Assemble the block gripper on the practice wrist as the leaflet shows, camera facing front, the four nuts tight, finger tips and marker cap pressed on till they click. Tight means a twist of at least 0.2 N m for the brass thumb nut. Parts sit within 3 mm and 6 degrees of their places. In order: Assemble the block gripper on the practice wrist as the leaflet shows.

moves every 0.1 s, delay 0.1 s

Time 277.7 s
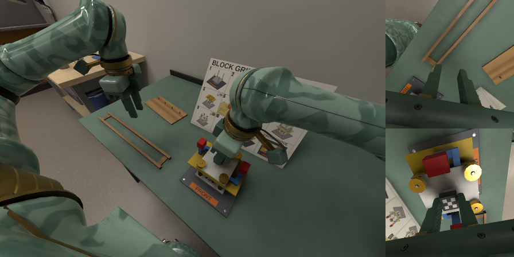C545 R520584298487599508439499421028e592539264 L457567330500600500516500599029e391535310 E529546

R500506500
R500506499
R500505500
R500507500
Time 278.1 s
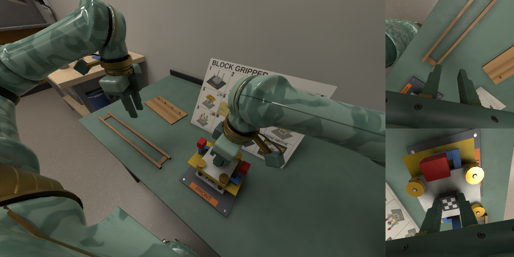C545 R520586298487599508439499421028e593541264 L457567330500600500516500599029e391535310 E529546

R500509500
hold
hold
R500502500
R500498500
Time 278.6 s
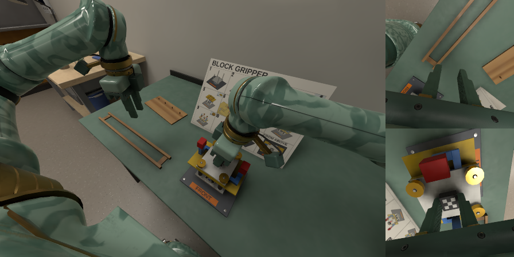C545 R521586299487599508439499421028e593541264 L457567330500600500516500599029e391536310 E529546

R499497500
hold
hold
R500496500
R500496500500500500510
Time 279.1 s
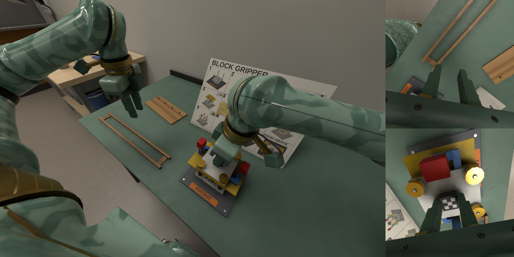C545 R520586298488599508439499421028e592540264 L457567330500600500516500599029e391535310 E529546

R500496500500500500509
hold
hold
R500497499
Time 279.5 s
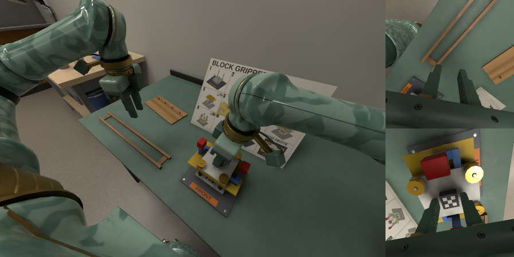C545 R520585298488599508439499421037e592540264 L457567330500600500516500599029e391535310 E529546

R500478499e500487500
R502459498e501474498
R516461490500500499500
R531473481499501498540
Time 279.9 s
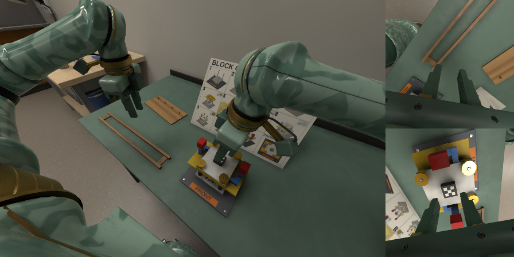C545 R522574298487599508439499421037e593534263 L457567329500600500516500599029e391535310 E529546

R541484475499502499540
R544490474498502499540
R544494473498501498540
R544495473498501497533e532498464
